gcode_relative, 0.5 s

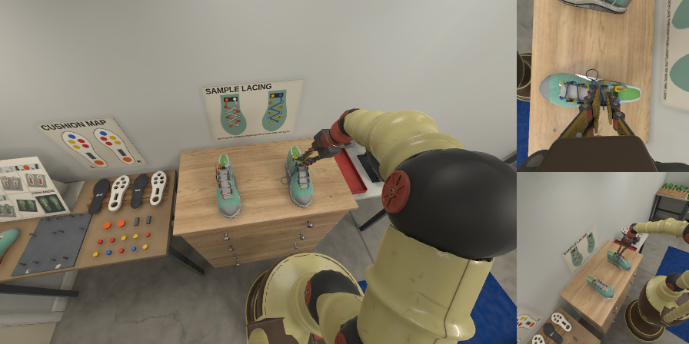R 513 -86 1097, 27 27 -92, 95 8 30, 12. Camera 43 187 1729, 57 -9 -82, -16 -99 1

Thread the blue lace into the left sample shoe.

G91 G1 X4.0 Y-26.4 Z8.0 A25.6 B3.1 C3.0 S11.8
